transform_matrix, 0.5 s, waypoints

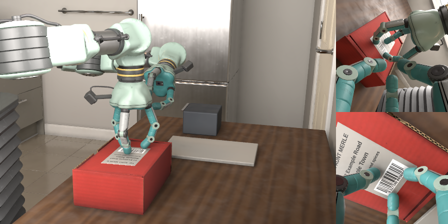R 551 -109 874, 1 0 -100, 26 97 0, 39, tips 0 -27 147, 23 14 147, -24 16 146. L 586 15 947, -25 -91 -34, -9 -33 94, 19, tips 0 17 147, 15 -9 147, -15 -9 147. Base. Camera 629 -1086 1205, 0 97 -25, 100 0 2
right matrix: -0.967 0.255 0.011 0.551 0.255 0.967 -0.001 -0.109 -0.011 0.002 -1.000 0.874; gripper: 0.039; thumb: 0.000 -0.027 0.147; index: 0.023 0.014 0.147; middle: -0.024 0.016 0.146
left matrix: 0.965 -0.088 -0.247 0.586 -0.262 -0.329 -0.907 0.015 -0.001 0.940 -0.341 0.947; gripper: 0.019; thumb: 0.000 0.017 0.147; index: 0.015 -0.009 0.147; middle: -0.015 -0.009 0.147
base: 0.000 0.000 0.000

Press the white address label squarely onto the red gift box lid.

right matrix: -0.968 0.251 0.001 0.536 0.251 0.968 0.000 -0.167 0.000 0.001 -1.000 0.936; gripper: 0.040; index: 0.023 0.013 0.147; middle: -0.025 0.015 0.147
left matrix: 0.965 -0.088 -0.247 0.587 -0.262 -0.329 -0.907 0.016 -0.002 0.940 -0.341 0.960; gripper: 0.046; thumb: 0.000 0.030 0.147; index: 0.027 -0.015 0.147; middle: -0.027 -0.015 0.147
